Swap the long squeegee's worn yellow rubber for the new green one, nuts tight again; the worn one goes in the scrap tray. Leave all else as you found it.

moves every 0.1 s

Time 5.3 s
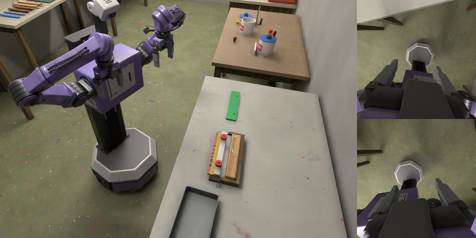C545 R429662454500600500439500420094e358641424 L483659510500600500439500420094e496633587

hold
B500500495
B500500483
B500500466
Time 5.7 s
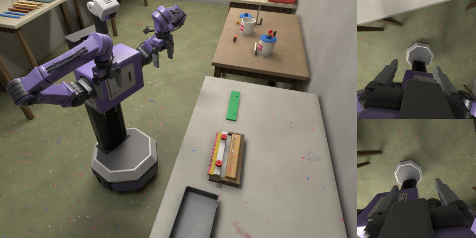C545 R427662453500600500437500422094e356641425 L482659508500600500437500422094e497633586

L499500499 B500500449
R498500499 B500500437
B500500429
L499500499 B500500426
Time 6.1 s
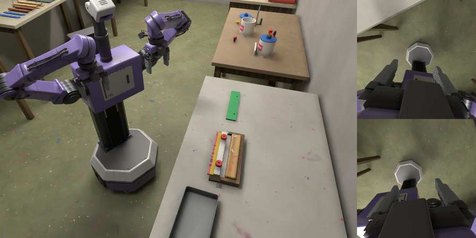C545 R411662449500600500424500435094e338641433 L475659493500600500424500435094e504633569

B500500428
B500500435
B500500445
B500500459
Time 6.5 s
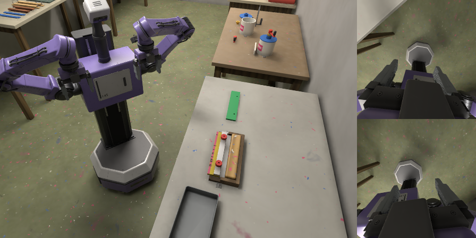C545 R395662448500600500414500449094e319641446 L465659480500600500414500449094e507633548

L501500501 B500500476
B502500493
R502500500 L502500502 B509500504
L502500501 B521500510
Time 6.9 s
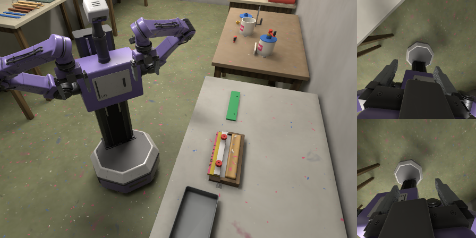C545 R394662447500600500413500451094e316641448 L465659477500600500413500451094e508633543

B533500513
B544501517
B553501521
B561501523
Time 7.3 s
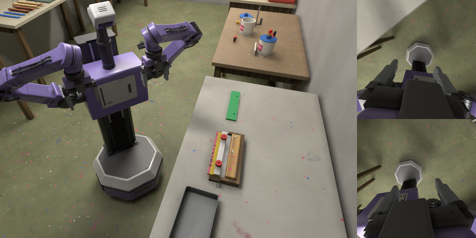C545 R408662431500600500416500446094e329641430 L478659464500600500416500446094e516633534

B566501524
B569502527
B571502528
B570502526
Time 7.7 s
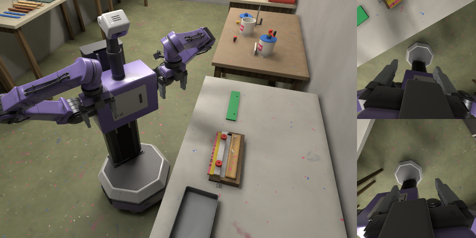C545 R431662408500600500420500440094e352641402 L498659446500600500420500440094e531633519

B567502524
B561501523
B554501519
B545501516
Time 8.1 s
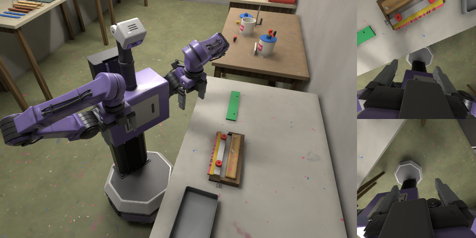C545 R452662389500600500424500435094e374641378 L516659432500600500424500435094e545633506

B535501514
B524500508
B512500503
hold
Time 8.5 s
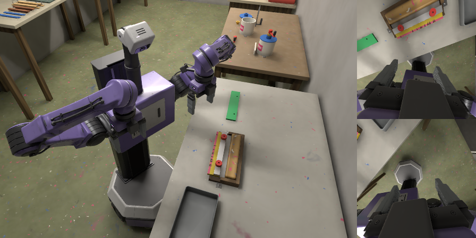C545 R459662383500600500425500434094e384641368 L523659427500600500425500434094e551633501

hold
hold
hold
hold
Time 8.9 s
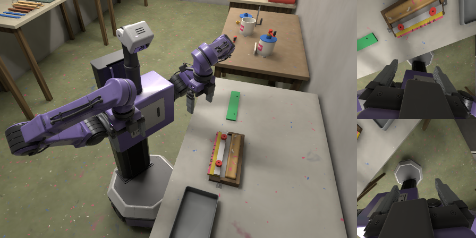C545 R459662383500600500425500434094e383641368 L522659428500600500425500434094e551633501

hold
hold
hold
hold
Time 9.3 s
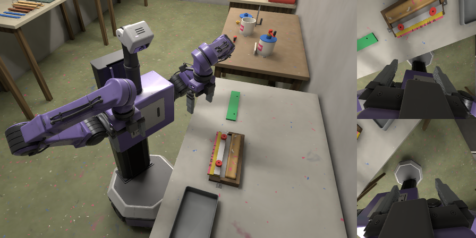C545 R459662383500600500425500434094e383641368 L522659428500600500425500434094e551633501

R507500488500506500500 L511510497500496500470
R515500476500512500500 L523521495500493500500
R524500460500519500500 L538535492500488500500
R531500449500523500500 L548544489500485500500
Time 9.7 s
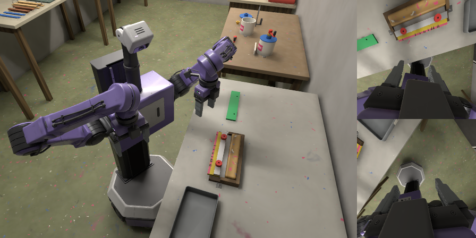C545 R463662376500600500417500444094e386640367 L530666426500600500431500428064e554636502

R533500442500526500500 L553548488500483500500
R528501440499528500500 L552549488500483500500
R509501445499528500500 L546543490500485500500
R487500455499528500500 L538536492500488500500
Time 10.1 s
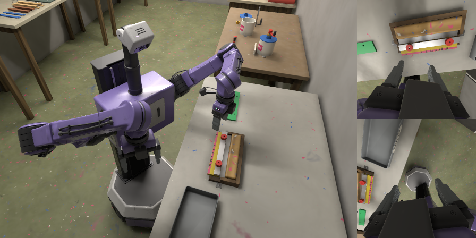C545 R471662358499600501404500471094e394638366 L546681423499600500445500417064e561644503

R464499477499528500500 L524522495500492500500
R449499499499528499500 L511511498
R448499513499524499500
R456500518500520500500
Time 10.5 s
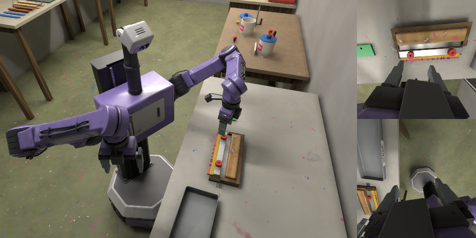C545 R457662356501600500400501501094e383642367 L550685422499600500449500414064e563647503

R472500513
R486500508500506501500
R496500503
R499500501
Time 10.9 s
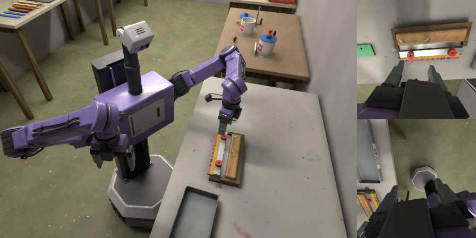C545 R452662358500600500400500508094e377645369 L551685422499600500449500414064e563647503

hold
hold
L502510504500501499478
L505521508500503499500
L507536512500506500500
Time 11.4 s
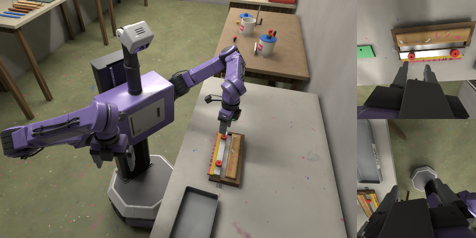C545 R451662358500600500400500508094e377645369 L551689423500600500448500415042e563648504

L508545513500509500500
L506545511500509500500
L504538507500508500500
L501528504500506500500
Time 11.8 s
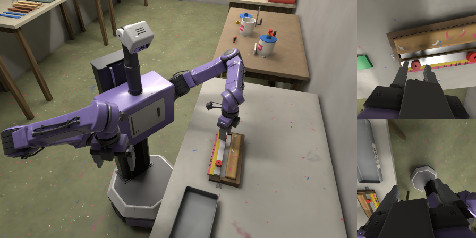C545 R452662358500600500400500508094e377645369 L553702427500600500440500420042e566654509

L500520501
hold
L500506500
hold
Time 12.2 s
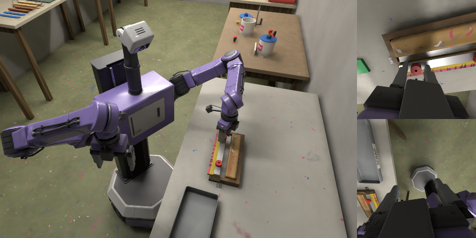C545 R452662358500600500400500508094e377645369 L553706427500600500438500421042e567656509

hold
hold
L500499500500500500460
L500499500500500500460
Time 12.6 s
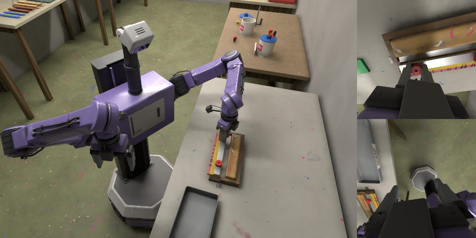C545 R452662358500600500400500508094e377645369 L553706427500600500438500421025e567656509

L500499500499500500472
hold
L500499500500496500500
L500499500500477500500
L500499500499454500500
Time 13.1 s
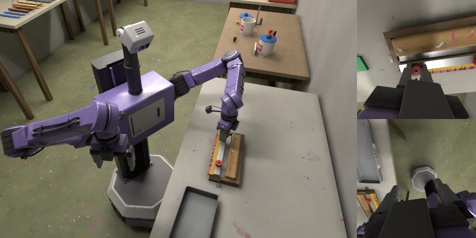C545 R452662358500600500400500508094e377645369 L553706427500600500447500415025e567656509

L500499500499435500500
L500499500500427500500
L500499500500425500500e503506500
L500499500499424500500
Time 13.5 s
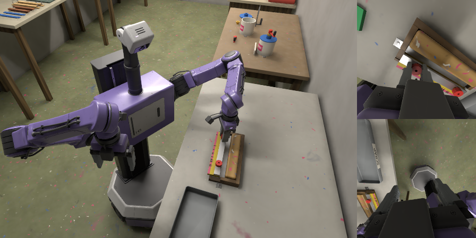C545 R452662358500600500400500508094e377645369 L553706427500600500523500403025e568657509

L500499500499424500500
L500499500499424500500
L500499500500424500500
L500499500500424500500
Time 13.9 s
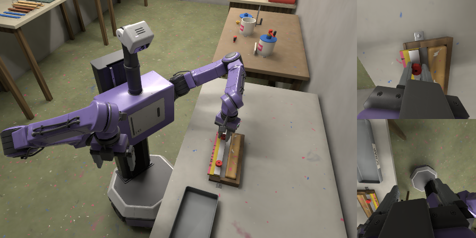C545 R452662358500600500400500508094e377645369 L553706427500600500588500452025e569659509

L500499500500424500500
L500499500500425500500
L499499500500425500500
L499499500500424500500e503507499
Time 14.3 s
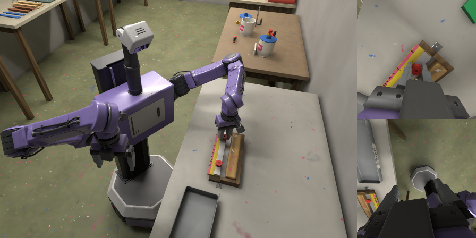C545 R452662358500600500400500508094e377645369 L553706427500600500594500533025e569660509

L499499500500424500500
L500499500500424500500
L500499500500424500500
L500499500500424500500
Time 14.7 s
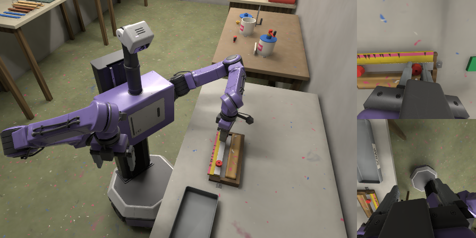C545 R452662358500600500400500508094e377645369 L553706427500600500539500592025e570662509

L500499500500424500500
L500499500500424500500
L500499500500424500500
L500499500500424500500
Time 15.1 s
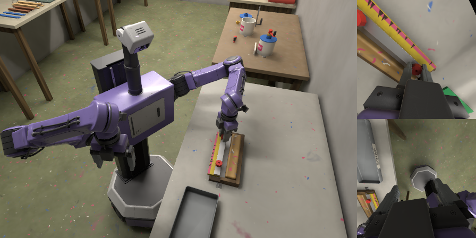C545 R452662358500600500400500508094e377645369 L553706427500600500457500590025e570663508

L500499500500424500500
L500499500500424500500
L500499500500424500500e503508498
L500499500500428500500
